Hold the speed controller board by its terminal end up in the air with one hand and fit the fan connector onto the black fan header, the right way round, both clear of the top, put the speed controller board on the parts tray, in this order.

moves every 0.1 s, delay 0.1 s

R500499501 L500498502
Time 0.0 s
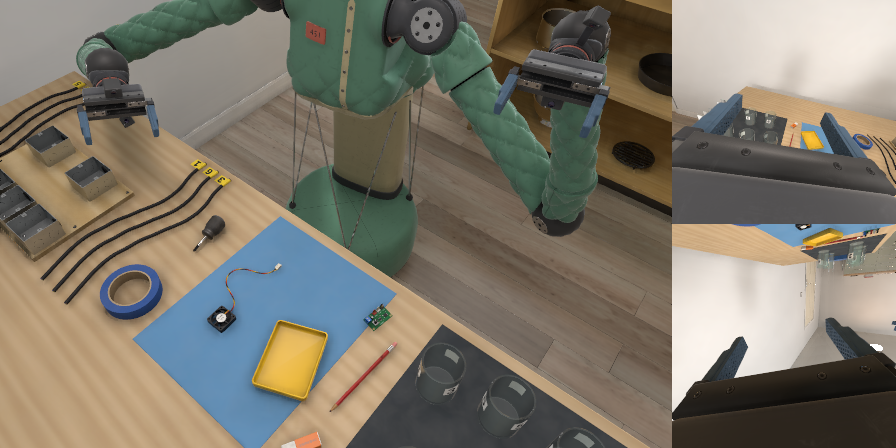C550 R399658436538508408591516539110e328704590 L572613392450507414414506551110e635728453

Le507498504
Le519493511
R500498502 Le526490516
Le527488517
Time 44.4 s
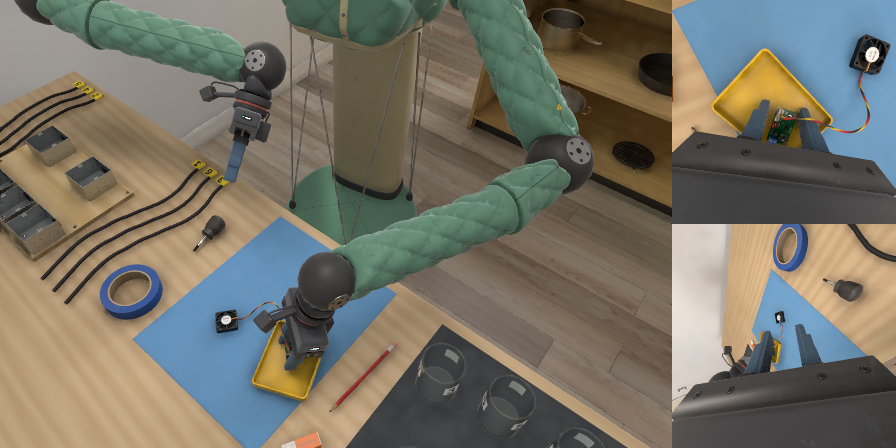C550 R450669418471568433484566574032e353620508 L478712351466594491474500596041e604659424

L504478502
L506468503
L509457504
L512452505
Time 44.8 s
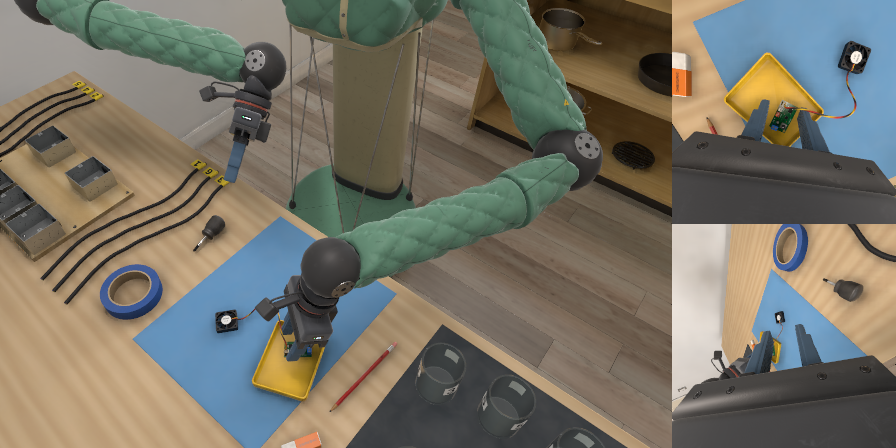C550 R450669418471568433484566574032e353620508 L480702352466594491473500596041e606656423

L513450505
L512454505
L508466504
L504479503
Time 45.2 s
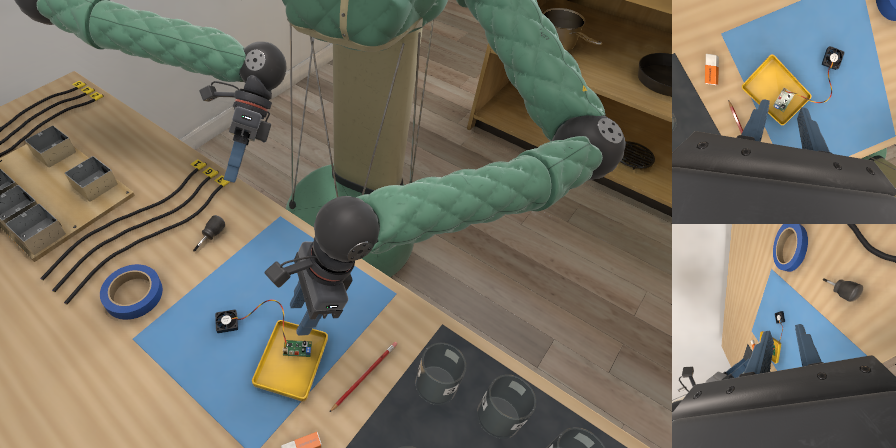C550 R450669418471568433484566574032e353620508 L485682353466593490473500596041e612648422

L502489501
L501495501
hold
hold
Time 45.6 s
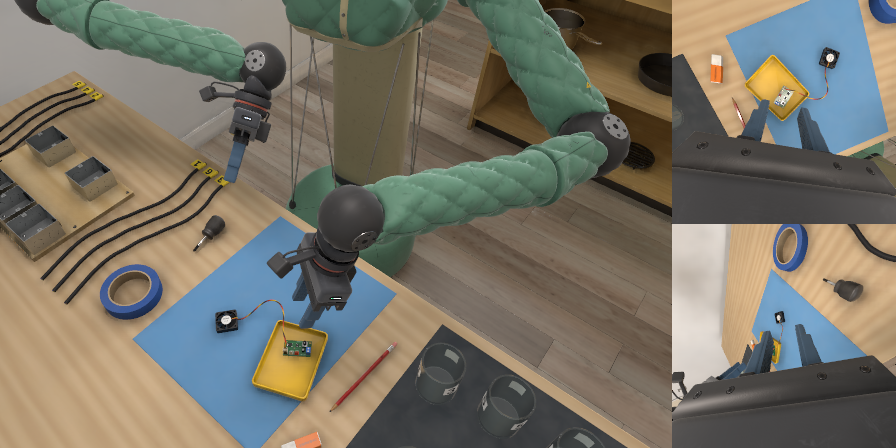C550 R450669418471568433484566574032e353620508 L486678353466594491473500596041e613646422

hold
hold
hold
hold
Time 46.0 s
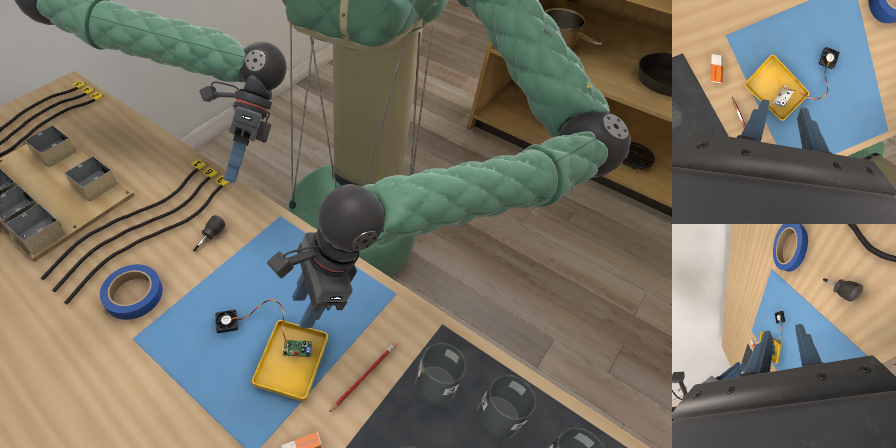C550 R450669418471568433484566574032e353620508 L486678353466594491473500596041e613646422

hold
hold
hold
hold
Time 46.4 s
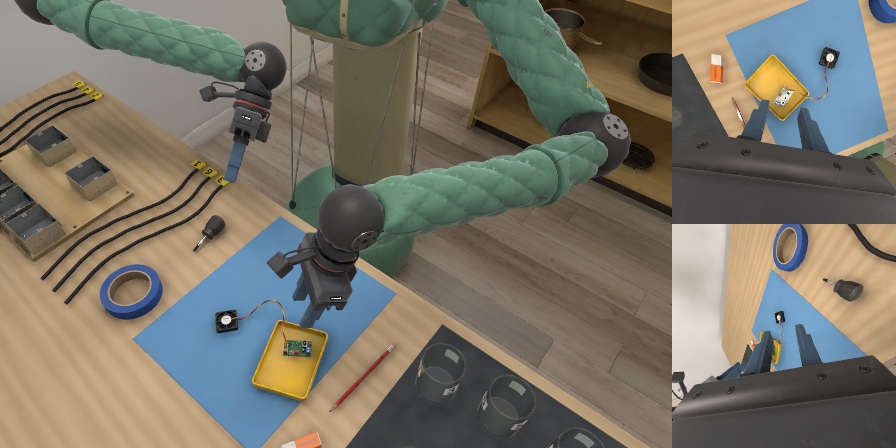C550 R450669418471568433484566574032e353620508 L486678353466594491474500596041e613646422

done
